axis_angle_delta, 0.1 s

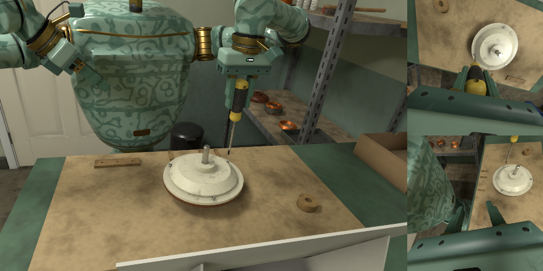R 351 -139 254, -11 69 -71, 99 16 0, 50. L 496 148 235, -1 0 -100, -14 -99 0, 33. Base. Camera 997 -196 471, -77 41 -48, 42 90 9

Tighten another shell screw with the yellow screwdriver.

right position: 0.0 0.0 0.0
left position: 1.0 -0.8 0.7; rotation: 0.01 -0.01 1.00 25.8; gripper: 2.3
base: 0.0 0.0 0.0
